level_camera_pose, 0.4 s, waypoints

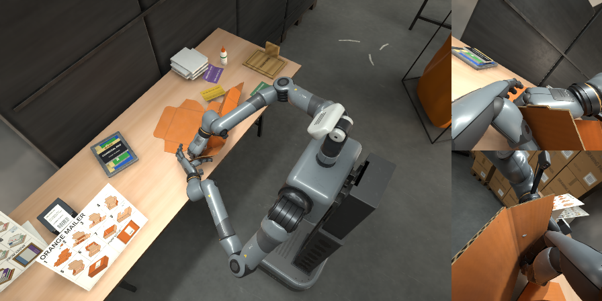R -183 1289 741, -13 99 6, -64 -3 -77, 0, tips 16 43 121, 24 50 124, 6 51 122, -13 52 121. L -188 1249 741, 41 27 87, 90 4 -43, 96, tips 19 34 108, 31 -127 109, 6 -128 110, -20 -128 107. Base. Camera 2237, -3 86 51, 100 4 0
R454822435487599506436497423000t500500500i500500500m500500500r500500500 L453812435541527587590504457096t500500500i500500500m500500500r500500500 B500500500

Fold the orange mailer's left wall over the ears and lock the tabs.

R455820435485599506436496423000t501504499i500496499m500502502 L452812436540528587591503458096t504489506r500501500
